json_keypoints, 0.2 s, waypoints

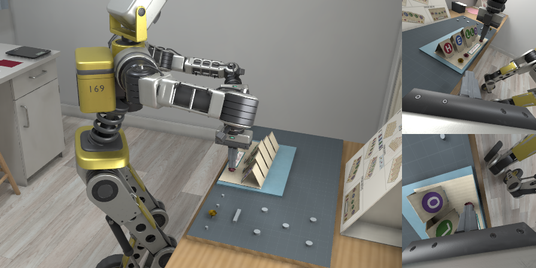R 346 -178 55, 0 0 -100, -82 57 0, 0. L 457 116 108, -16 -87 -47, -98 18 0, 0. Base. Camera -120 -1441 817, 24 86 -44, 97 -26 3
{"right": {"points": [345.6, -177.7, 174.6, 354.1, -183.6, 54.6, 337.7, -172.2, 54.5]}, "left": {"points": [475.8, 220.3, 164.9, 446.8, 118.0, 108.4, 466.4, 114.4, 108.4]}, "base": [0.0, 0.0, 0.000]}

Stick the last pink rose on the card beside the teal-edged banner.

{"right": {"points": [345.6, -177.7, 169.8, 354.0, -183.6, 49.9, 337.6, -172.2, 49.8]}, "left": {"points": [475.6, 220.1, 164.9, 446.6, 117.8, 108.4, 466.3, 114.2, 108.4]}, "base": [-0.1, 0.1, 0.000]}
